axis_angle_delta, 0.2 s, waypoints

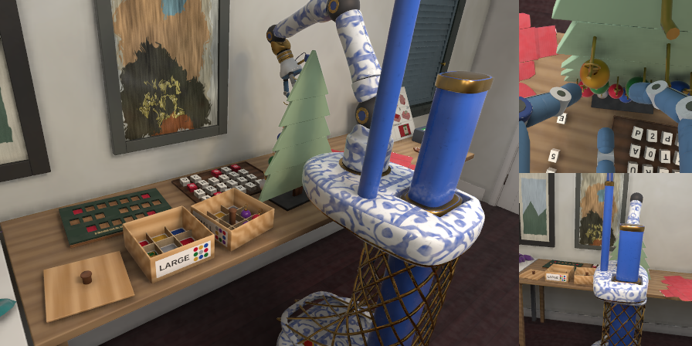R 418 -59 374, -56 -10 -83, 27 92 -29, 52, tips 0 -34 147, 29 16 146, -29 17 147. Base. Camera -538 944 707, 69 -59 -43, -63 -78 6

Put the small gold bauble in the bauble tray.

position: -1.4 -1.7 0.4; rotation: 0.33 -0.13 0.93 2.1; gripper: 5.1; thumb: 0.0 0.1 0.0; index: -0.1 0.0 0.0; middle: 0.0 -0.1 0.0
base: 0.0 0.0 0.0
